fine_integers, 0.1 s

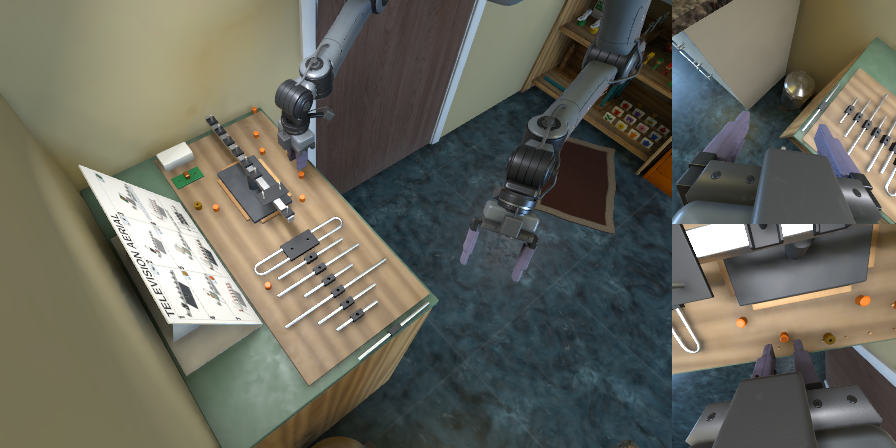R 253 -241 87, 0 0 -100, -39 -92 0, 28. L 372 297 207, 63 11 -76, 17 -98 0, 94. Base. Camera 881 197 967, -48 -24 -84, -50 87 4
25339,-24093,8659,-30761,6317,1,2787,37157,29730,20698,-28827,-2497,-10529,9400,0,0,0

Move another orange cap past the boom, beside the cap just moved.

27675,-25519,12707,-30762,6321,35,2787,37170,29738,20704,-28822,-2500,-10529,9400,0,4,0
